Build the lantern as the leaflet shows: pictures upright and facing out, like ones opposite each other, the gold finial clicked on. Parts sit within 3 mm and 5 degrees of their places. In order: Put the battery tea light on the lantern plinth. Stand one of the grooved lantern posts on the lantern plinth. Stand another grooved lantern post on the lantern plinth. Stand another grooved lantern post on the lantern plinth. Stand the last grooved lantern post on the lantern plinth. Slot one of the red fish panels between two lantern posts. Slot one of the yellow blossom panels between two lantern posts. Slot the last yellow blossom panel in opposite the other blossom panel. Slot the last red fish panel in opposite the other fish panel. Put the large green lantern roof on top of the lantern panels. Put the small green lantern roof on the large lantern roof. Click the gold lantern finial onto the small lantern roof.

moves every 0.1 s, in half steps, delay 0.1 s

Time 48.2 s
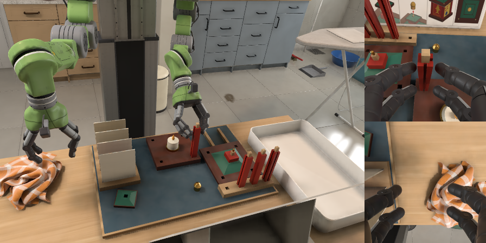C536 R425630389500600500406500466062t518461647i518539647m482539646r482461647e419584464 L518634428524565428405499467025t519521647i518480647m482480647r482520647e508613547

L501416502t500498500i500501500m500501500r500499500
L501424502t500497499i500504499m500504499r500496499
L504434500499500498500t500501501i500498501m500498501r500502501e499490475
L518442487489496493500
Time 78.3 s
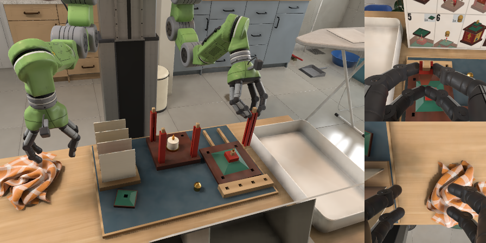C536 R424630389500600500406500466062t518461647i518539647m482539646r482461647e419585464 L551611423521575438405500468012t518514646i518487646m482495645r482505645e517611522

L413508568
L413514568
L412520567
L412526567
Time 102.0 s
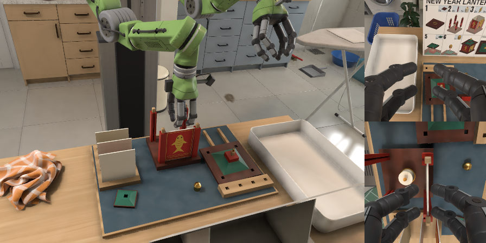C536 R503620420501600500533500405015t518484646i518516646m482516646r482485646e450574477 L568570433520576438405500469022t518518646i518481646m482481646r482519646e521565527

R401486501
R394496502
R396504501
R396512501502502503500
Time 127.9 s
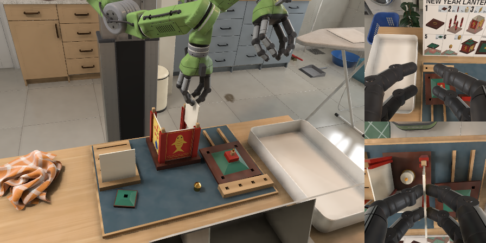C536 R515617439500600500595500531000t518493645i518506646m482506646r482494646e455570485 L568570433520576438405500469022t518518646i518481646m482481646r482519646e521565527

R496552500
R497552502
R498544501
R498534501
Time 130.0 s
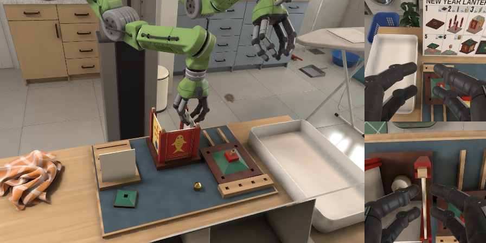C536 R515632439500600500595500531014t518485646i518515646m482514646r482485646e454575486 L568570433520576438405500469022t518518646i518481646m482481646r482519646e521565527

R497478499
R496462500m500501500
R492454498500494500500
R486454492500486500500
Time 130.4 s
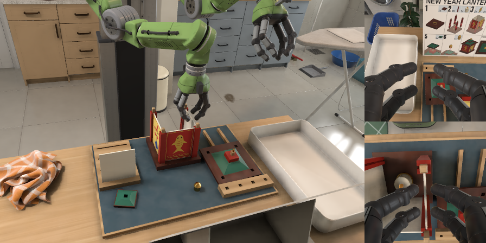C536 R515625438500600500595500533015t518484647i518515646m482515646r482485646e454573486 L568570433520576438405500469022t518518646i518481646m482481646r482519646e521565527

R469460479500474500500
R451468464500462500500
R435474450500450500500
R425482444501440502500e472482480
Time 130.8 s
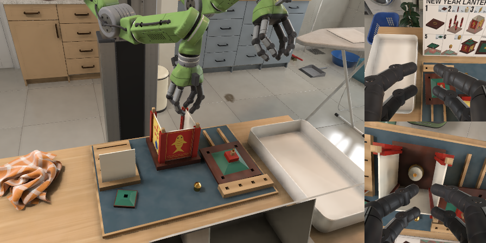C536 R506618431501600500582499557015t518484647i518515646m482516646r482485646e450572483 L568570433520576438405500469022t518518646i518481646m482481646r482519646e521565527

R423492446499434503500e472482480
R428496445498432501500
R429498447498432501500
R430500449498432501500
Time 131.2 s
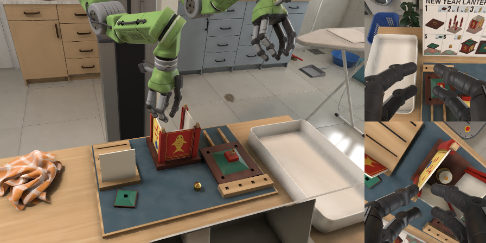C536 R490617418501600500545500590015t518484647i518515646m482516646r482485646e443569479 L568570433520576438405500469022t518518646i518481646m482481646r482519646e521565527

R429506447498432501500
R428510445498434501500
R424512443498436501500
R425514444498440501500
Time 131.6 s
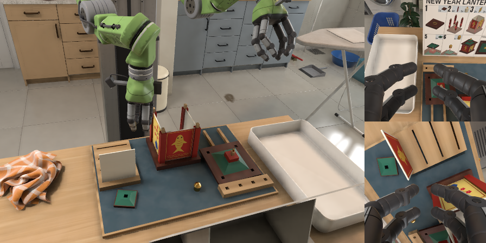C536 R474619406501600500496500600015t518484647i518515646m482516646r482485646e438567473 L568570433520576438405500469022t518518646i518481646m482481646r482519646e521565527

R433518449498450501500
R442520458498464501500
R460522472500482500500
R477518486498494501500
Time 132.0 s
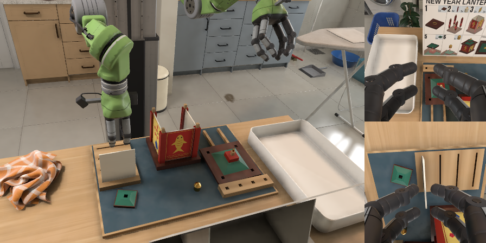C536 R462624396501600501469500595015t518484647i518515646m482516646r482485646e434565468 L568570433520576438405500469022t518518646i518481646m482481646r482519646e521565527

R491510496
hold
hold
hold
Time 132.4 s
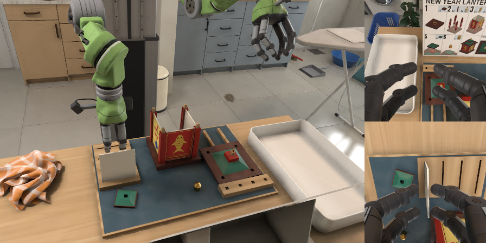C536 R461626395500600500468500595015t518484647i518515646m482516646r482485646e433566468 L568570433520576438405500469022t518518646i518481646m482481646r482519646e521565527

hold
hold
R501498502
hold
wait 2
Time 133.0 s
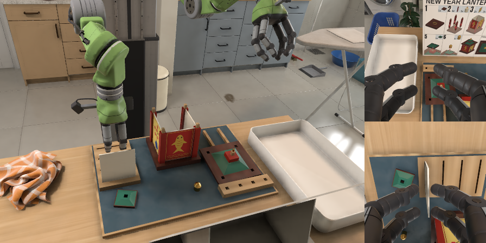C536 R462625395500600500469500595015t518484647i518515646m482516646r482485646e433565468 L568570433520576438405500469022t518518646i518481646m482481646r482519646e521565527

R499516505
R498532508502500499500
R498536508
R499534505
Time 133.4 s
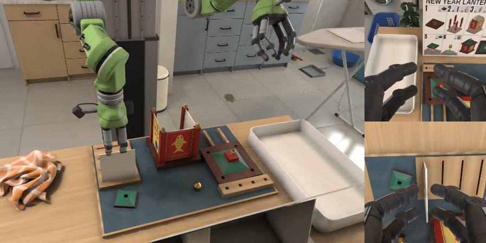C536 R462631396500600501469499595015t518484647i518515646m482516646r482485646e433567468 L568570433520576438405500469022t518518646i518481646m482481646r482519646e521565527

R499532505
R499524503
R501512497
R501502495
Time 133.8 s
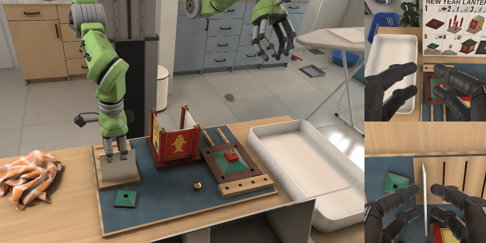C536 R462637396500600501469499595015t518484647i518515646m482516646r482485646e433568468 L568570433520576438405500469022t518518646i518481646m482481646r482519646e521565527

R500498496
hold
hold
Rt500503500i500498501m500498501r500502501
Rt500505500i500496501m500496501r500504501
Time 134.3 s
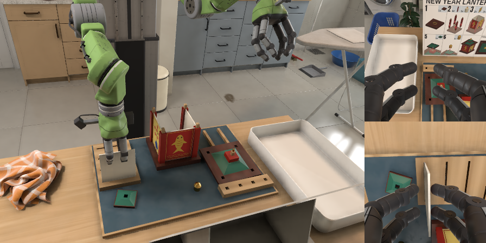C536 R462637395500600501469500595015t518485647i518515646m482516646r482485646e434568467 L568570433520576438405500469022t518518646i518481646m482481646r482519646e521565527

Rt500505500i500496500m500495500r500505500
Rt500505500i500494500m500494500r500506500
Rt500505500i500494500m500494500r500506500
Rt500505500i500494500m500494500r500506500
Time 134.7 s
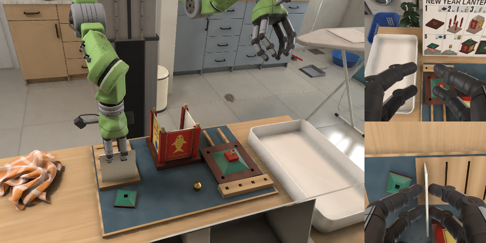C536 R462637395500600500469500595003t518491647i518510647m482510647r482490647e434568467 L568570433520576438405500469022t518518646i518481646m482481646r482519646e521565527

Rt500501499i500498499m500498499r500502499
Rt500510494i500486492m500485492r500514492
Rt500519489i500474484m500473484r500526484
Rt500524486i500467478m500467478r500533478
Rt500522487i500468479r500532479
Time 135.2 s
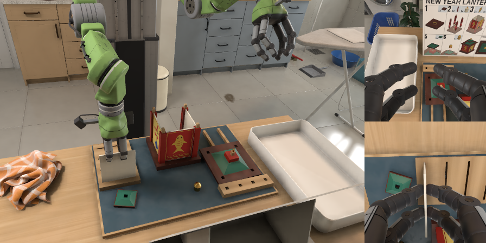C536 R462637395500600500469500595000t518494646i518507646m482507646r482494646e434568467 L568570433520576438405500469022t518518646i518481646m482481646r482519646e521565527

R499496503
R499482503
R498466501
R498456501
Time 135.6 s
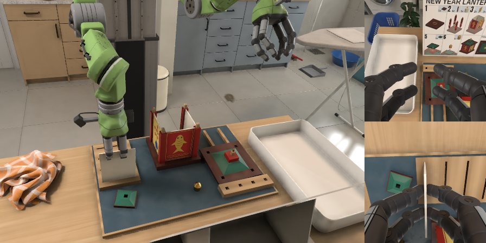C536 R462633395500600500469500595000t518494646i518507646m482506646r482494646e433567467 L568570433520576438405500469022t518518646i518481646m482481646r482519646e521565527

R498448501
R499432503
R501420506
R510416517
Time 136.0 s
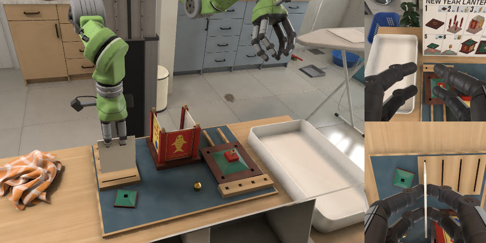C536 R462619396501600500469500595000t518494646i518507646m482506646r482494646e433564468 L568570433520576438405500469022t518518646i518481646m482481646r482519646e521565527

R522418533
R536424553
R547432567
R554444579
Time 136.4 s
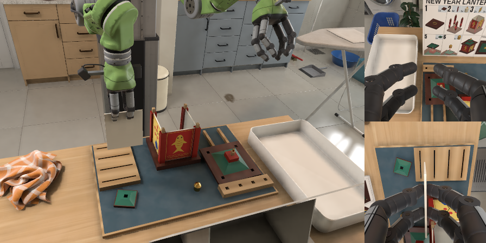C536 R469603405501600499469501595000t518494646i518507646m482506646r482494646e436559473 L568570433520576438405500469022t518518646i518481646m482481646r482519646e521565527

R557454585e516476542
R561464587e515470545
R562472589e513468546
R561480591e512478544
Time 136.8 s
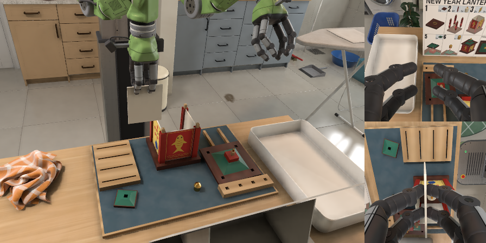C536 R482595424500600499469501595000t518494646i518507646m482506646r482494646e438554484 L568570433520576438405500469022t518518646i518481646m482481646r482519646e521565527

R561486591
R556496583
R547504572
R532510551
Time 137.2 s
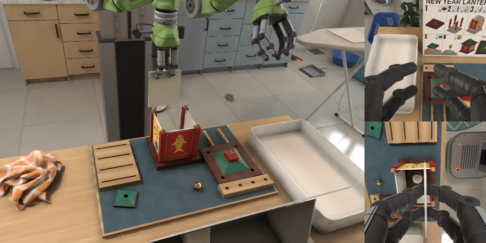C536 R494593441500600500469500595000t518494646i518507646m482506646r482494646e440554492 L568570433520576438405500469022t518518646i518481646m482481646r482519646e521565527

R517516529
R505510513
R500504504
hold
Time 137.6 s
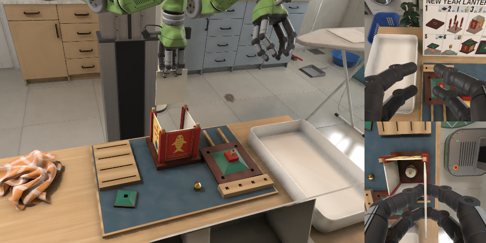C536 R497596445500600500469500595000t518494646i518507646m482506646r482494646e441556493 L568570433520576438405500469022t518518646i518481646m482481646r482519646e521565527

hold
R498508504500498500500
R498518504500496500500
R498522504
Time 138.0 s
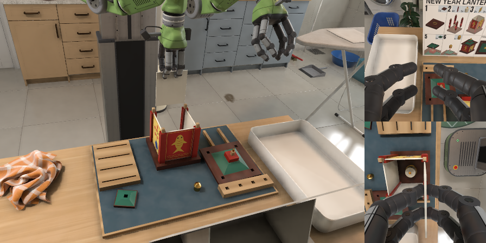C536 R497598445500600500467500594000t518494646i518507646m482506646r482494646e441557494 L568570433520576438405500469022t518518646i518481646m482481646r482519646e521565527

R497520502
hold
R498502501
hold
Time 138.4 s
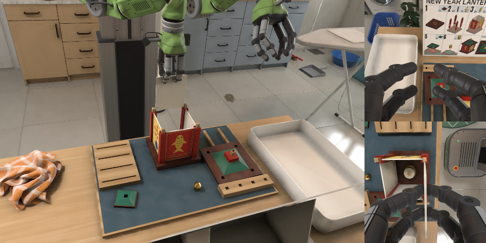C536 R497601445500600500467500594000t518494646i518507646m482506646r482494646e441559494 L568570433520576438405500469022t518518646i518481646m482481646r482519646e521565527

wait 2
R497504502
R497508502
R498508501
R498506501
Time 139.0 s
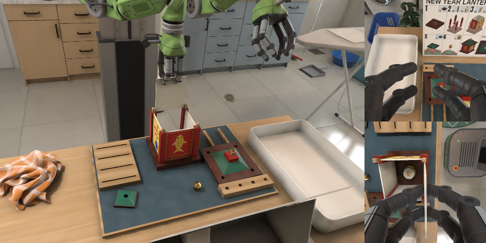C536 R497602445500600501467499594000t518494646i518507646m482506646r482494646e440560494 L568570433520576438405500469022t518518646i518481646m482481646r482519646e521565527

R498508501
R498508501
hold
hold
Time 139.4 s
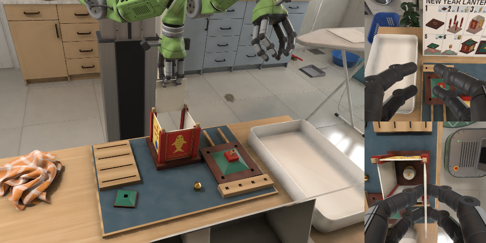C536 R497604445500600501467500594000t518494646i518507646m482506646r482494646e440561494 L568570433520576438405500469022t518518646i518481646m482481646r482519646e521565527

R497498502
hold
R497502502
R498516501
R498534501
R498546501
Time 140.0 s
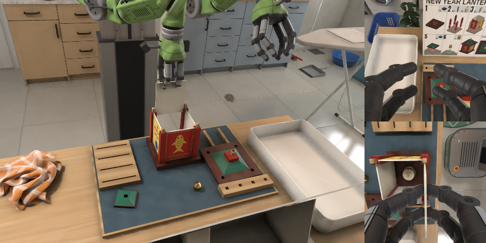C536 R497608445500600501467499594000t518494646i518507646m482506646r482494646e440563494 L568570433520576438405500469022t518518646i518481646m482481646r482519646e521565527

R497552502
R497554502
R497554502
R498552501
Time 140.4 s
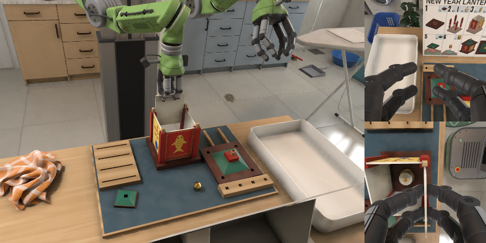C536 R497620445500600501467499594000t518494646i518507646m482506646r482494646e439569495 L568570433520576438405500469022t518518646i518481646m482481646r482519646e521565527

R498552501
R497544502
R497534502
R498524501r500531480
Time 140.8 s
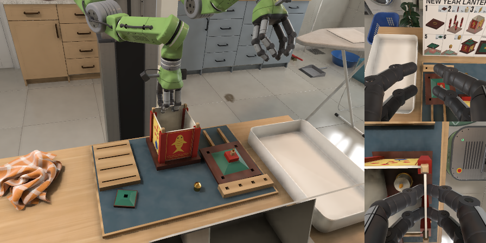C536 R496630445500600501467499594000t518494646i518507646m482506646r482494646e439573495 L568570433520576438405500469022t518518646i518481646m482481646r482519646e521565527

R498516501
hold
hold
hold
